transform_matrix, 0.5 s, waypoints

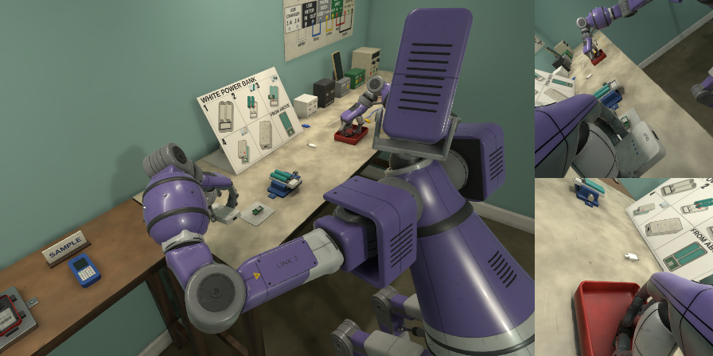R 582 -365 4, 0 0 -100, 44 90 0, 5, tips 17 31 106, 19 58 108, 6 45 63, -10 43 56. L 400 346 112, 0 0 -100, -21 98 0, 41, tips 14 -18 124, 23 -74 125, 6 -74 125, -10 -43 56. Base. Camera -180 597 635, 68 -47 -57, -60 -80 -7
right matrix: -0.897 0.443 0.001 0.582 0.443 0.897 0.003 -0.365 0.001 0.003 -1.000 0.004; gripper: 0.005; thumb: 0.017 0.031 0.106; index: 0.019 0.058 0.108; middle: 0.006 0.045 0.063; ring: -0.010 0.043 0.056
left matrix: -0.977 -0.212 0.003 0.400 -0.212 0.977 0.003 0.346 -0.004 0.002 -1.000 0.112; gripper: 0.041; thumb: 0.014 -0.018 0.124; index: 0.023 -0.074 0.125; middle: 0.006 -0.074 0.125; ring: -0.010 -0.043 0.056
base: 0.000 0.000 0.000

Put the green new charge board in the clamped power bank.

right matrix: -0.897 0.443 0.001 0.580 0.443 0.897 0.003 -0.356 0.001 0.003 -1.000 0.058; gripper: 0.022; thumb: 0.016 0.021 0.107; index: 0.016 0.072 0.108; middle: 0.006 0.043 0.073; ring: -0.010 0.041 0.065
left gripper: 0.026; thumb: 0.018 -0.062 0.107; index: 0.021 -0.051 0.119; middle: 0.005 -0.052 0.117
